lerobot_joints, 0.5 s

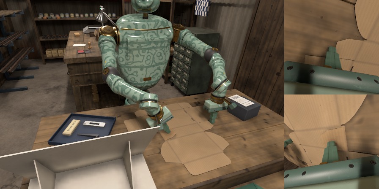R joints 68 13 -51 48 103 -92 50, 623 -82 21, 0 51 -86, -2 -86 -51, 0. L joints 82 21 -86 55 104 -90 60, 627 182 14, 6 -3 -100, -3 -100 3, 0. Torso joints 288. Base. Camera 1201 -440 583, -82 31 -48, 35 94 2
{"right_j1.pos": 68.2, "right_j2.pos": 12.6, "right_j3.pos": -51.5, "right_j4.pos": 47.7, "right_j5.pos": 103.2, "right_j6.pos": -92.0, "right_j7.pos": 49.9, "right_grip.pos": 0, "left_j1.pos": 82.5, "left_j2.pos": 20.9, "left_j3.pos": -86.0, "left_j4.pos": 55.1, "left_j5.pos": 104.5, "left_j6.pos": -89.9, "left_j7.pos": 59.9, "left_grip.pos": 0, "t1.pos": 288.2, "forward.pos": 0.0, "left.pos": 0.0, "turn_left.pos": 0.0}

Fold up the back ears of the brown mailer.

{"right_j1.pos": 68.1, "right_j2.pos": 11.9, "right_j3.pos": -51.4, "right_j4.pos": 46.3, "right_j5.pos": 102.8, "right_j6.pos": -91.2, "right_j7.pos": 48.7, "right_grip.pos": 0, "left_j1.pos": 79.5, "left_j2.pos": 26.4, "left_j3.pos": -75.8, "left_j4.pos": 57.1, "left_j5.pos": 115.2, "left_j6.pos": -85.7, "left_j7.pos": 48.3, "left_grip.pos": 0, "t1.pos": 287.7, "forward.pos": 0.0, "left.pos": -0.1, "turn_left.pos": 0.0}
